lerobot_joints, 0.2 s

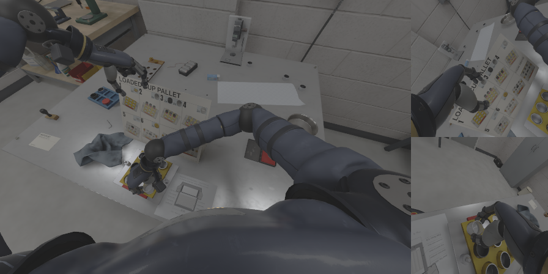R joints 63 1 -99 99 67 -49 0, 269 194 785, -9 -1 -100, -19 98 0, 32, tips 16 22 125, 24 68 125, 7 69 125, -10 43 56, -22 42 51. L joints 94 52 -80 102 104 -66 -14, 525 149 1053, 0 0 -100, -43 90 0, 54, tips 15 -12 125, 24 -81 126, 6 -82 126, -10 -40 66, -21 -39 60. Torso joints 660. Base. Camera 117 -13 1356, 51 -10 -86, -19 -98 0
{"right_j1.pos": 63.2, "right_j2.pos": 0.6, "right_j3.pos": -98.9, "right_j4.pos": 98.8, "right_j5.pos": 67.2, "right_j6.pos": -48.7, "right_j7.pos": -0.3, "right_grip.pos": 33, "right_thumb_x.pos": 16.0, "right_thumb_y.pos": 21.9, "right_thumb_z.pos": 124.6, "right_index_x.pos": 24.0, "right_index_y.pos": 68.1, "right_index_z.pos": 125.5, "right_middle_x.pos": 6.9, "right_middle_y.pos": 68.8, "right_middle_z.pos": 124.7, "right_ring_x.pos": -9.9, "right_ring_y.pos": 42.8, "right_ring_z.pos": 55.9, "right_little_x.pos": -22.0, "right_little_y.pos": 41.8, "right_little_z.pos": 50.6, "left_j1.pos": 94.4, "left_j2.pos": 51.9, "left_j3.pos": -80.3, "left_j4.pos": 102.3, "left_j5.pos": 104.1, "left_j6.pos": -66.4, "left_j7.pos": -14.1, "left_grip.pos": 57, "left_thumb_x.pos": 15.0, "left_thumb_y.pos": -12.2, "left_thumb_z.pos": 124.7, "left_index_x.pos": 24.1, "left_index_y.pos": -81.3, "left_index_z.pos": 125.5, "left_middle_x.pos": 6.2, "left_middle_y.pos": -81.7, "left_middle_z.pos": 125.6, "left_ring_x.pos": -9.9, "left_ring_y.pos": -40.1, "left_ring_z.pos": 65.9, "left_little_x.pos": -21.0, "left_little_y.pos": -39.4, "left_little_z.pos": 59.7, "t1.pos": 660.4, "forward.pos": 0.0, "left.pos": 0.0, "turn_left.pos": 0.0}

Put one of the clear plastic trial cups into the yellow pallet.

{"right_j1.pos": 62.8, "right_j2.pos": 0.6, "right_j3.pos": -99.9, "right_j4.pos": 100.4, "right_j5.pos": 61.7, "right_j6.pos": -48.7, "right_j7.pos": 2.7, "right_grip.pos": 17, "right_thumb_x.pos": 15.9, "right_thumb_y.pos": 34.8, "right_thumb_z.pos": 122.4, "right_index_x.pos": 23.0, "right_index_y.pos": 61.5, "right_index_z.pos": 124.4, "right_middle_x.pos": 6.7, "right_middle_y.pos": 64.1, "right_middle_z.pos": 123.2, "right_ring_x.pos": -10.0, "right_ring_y.pos": 43.0, "right_ring_z.pos": 55.8, "right_little_x.pos": -21.8, "right_little_y.pos": 41.7, "right_little_z.pos": 50.5, "left_j1.pos": 94.4, "left_j2.pos": 51.8, "left_j3.pos": -80.3, "left_j4.pos": 102.2, "left_j5.pos": 104.1, "left_j6.pos": -66.4, "left_j7.pos": -14.1, "left_grip.pos": 57, "left_thumb_x.pos": 15.1, "left_thumb_y.pos": -11.9, "left_thumb_z.pos": 124.7, "left_index_x.pos": 24.1, "left_index_y.pos": -81.0, "left_index_z.pos": 125.5, "left_middle_x.pos": 6.2, "left_middle_y.pos": -81.8, "left_middle_z.pos": 125.6, "left_ring_x.pos": -9.9, "left_ring_y.pos": -40.6, "left_ring_z.pos": 65.3, "left_little_x.pos": -20.8, "left_little_y.pos": -39.5, "left_little_z.pos": 59.9, "t1.pos": 660.4, "forward.pos": 0.1, "left.pos": 0.0, "turn_left.pos": 0.0}
